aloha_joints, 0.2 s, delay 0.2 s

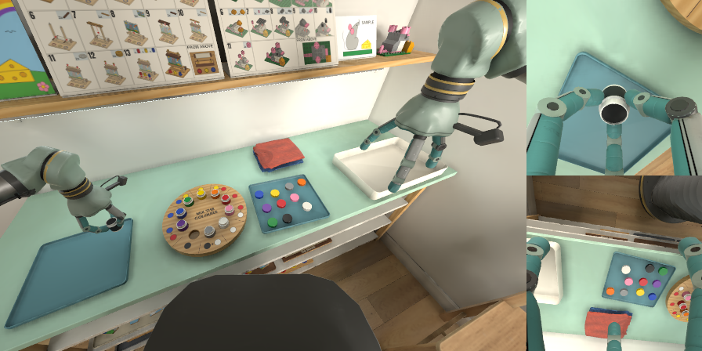R joints 110 56 -82 108 -125 141 91, 423 -305 1114, 0 0 -100, 0 100 0, 142, tips 0 -82 147, 71 41 147, -71 41 147. L joints 80 75 -88 100 -125 100 -101, 428 474 871, 0 0 -100, -10 -99 0, 28, tips 0 21 146, 19 -10 146, -20 -11 146. Torso joints 342. Base. Camera 107 0 1381, 72 -1 -69, -1 -100 0
[1.389, 1.310, -1.527, 1.740, -2.177, 1.737, -1.772, 0.20, 0.000, 0.021, 0.146, 0.019, -0.010, 0.146, -0.020, -0.011, 0.146, 1.926, 0.985, -1.431, 1.891, -2.189, 2.465, 1.592, 1.00, 0.000, -0.082, 0.147, 0.071, 0.041, 0.147, -0.071, 0.041, 0.147, 0.342, 0.000, 0.000, 0.000]

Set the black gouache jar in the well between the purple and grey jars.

[1.425, 1.169, -1.570, 1.980, -2.233, 1.772, -1.612, 0.09, 0.000, 0.007, 0.139, -0.002, 0.001, 0.135, 0.000, 0.000, 0.135, 1.926, 0.986, -1.430, 1.892, -2.189, 2.465, 1.592, 1.00, 0.000, -0.082, 0.147, 0.071, 0.041, 0.147, -0.071, 0.041, 0.147, 0.342, 0.000, 0.000, 0.000]
